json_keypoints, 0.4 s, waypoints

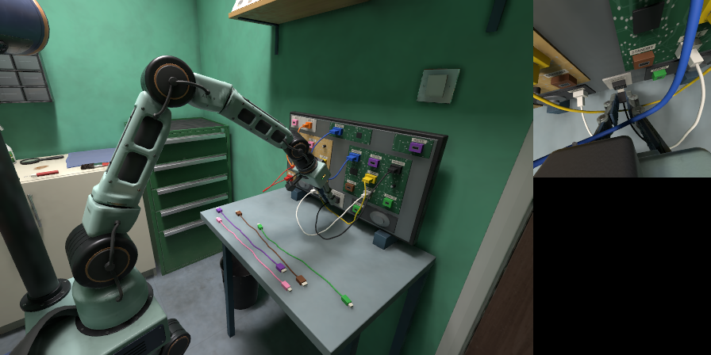R 686 -113 107, 64 -9 -77, -13 -99 1, 17. Base. Camera -14 -516 488, 65 67 -37, 72 -69 2
{"arm": {"points": [610.0, -102.9, 198.8, 688.8, -95.1, 106.7, 684.1, -131.7, 107.1]}, "base": [0.0, 0.0, 0.000]}

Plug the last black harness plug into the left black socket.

{"arm": {"points": [619.8, -104.0, 199.1, 697.7, -104.7, 107.3, 695.2, -124.5, 107.4]}, "base": [0.1, 0.0, 0.000]}
